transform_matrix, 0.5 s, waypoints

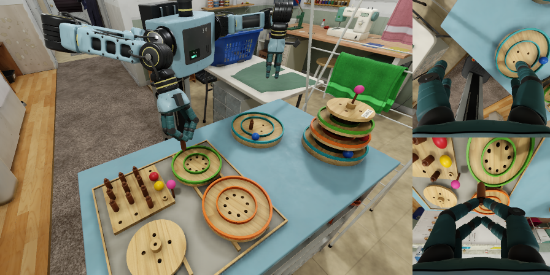R 404 -433 203, 40 -11 -91, 26 97 0, 4, tips 19 -10 131, 19 10 130, -19 6 128, -19 -6 128. L 425 136 224, 0 0 -100, 41 -91 0, 112, tips 19 66 131, 19 -66 131, -19 -66 131, -19 66 131. Base. Camera 728 -740 555, -48 61 -63, 80 60 -3
right matrix: -0.882 0.255 0.397 0.404 0.232 0.967 -0.106 -0.433 -0.411 -0.001 -0.912 0.203; gripper: 0.004; thumb: 0.019 -0.010 0.131; index: 0.019 0.010 0.130; middle: -0.019 0.006 0.128; ring: -0.019 -0.006 0.128
left matrix: 0.913 0.407 0.000 0.425 0.407 -0.913 0.003 0.136 0.001 -0.003 -1.000 0.224; gripper: 0.112; thumb: 0.019 0.066 0.131; index: 0.019 -0.066 0.131; middle: -0.019 -0.066 0.131; ring: -0.019 0.066 0.131
base: 0.000 0.000 0.000

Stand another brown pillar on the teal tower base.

right matrix: -0.909 -0.101 0.405 0.422 -0.092 0.995 0.043 -0.288 -0.407 0.002 -0.913 0.198; gripper: 0.000; thumb: 0.019 -0.006 0.129; index: 0.019 0.003 0.128; middle: -0.019 0.004 0.127; ring: -0.019 -0.004 0.127
left matrix: 0.913 0.407 0.000 0.425 0.407 -0.913 0.002 0.136 0.001 -0.002 -1.000 0.223
